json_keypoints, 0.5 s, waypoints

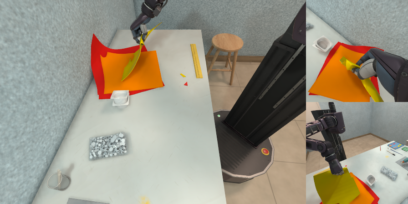R 364 -498 200, 3 14 -99, 74 -67 -8, 0, tips 14 35 102, 14 42 103, 6 38 53, -8 36 47, -18 35 43. Camera 677 17 564, -33 -50 -80, -78 62 -6
{"arm": {"points": [360.6, -515.3, 319.0, 356.3, -491.6, 201.0, 371.2, -504.9, 199.5], "thumb": [13.9, 35.4, 102.2], "index": [14.5, 42.1, 102.7], "middle": [5.7, 37.8, 53.0], "ring": [-8.4, 36.1, 47.2], "little": [-18.3, 34.9, 42.6]}}

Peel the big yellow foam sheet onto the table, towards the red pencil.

{"arm": {"points": [359.2, -514.4, 373.1, 356.3, -491.6, 254.9, 371.3, -504.8, 253.6], "thumb": [19.2, 69.5, 77.7], "index": [22.5, 10.0, 77.6], "middle": [5.7, 37.3, 53.2], "ring": [-8.9, 35.6, 46.9], "little": [-17.8, 34.1, 43.1]}}
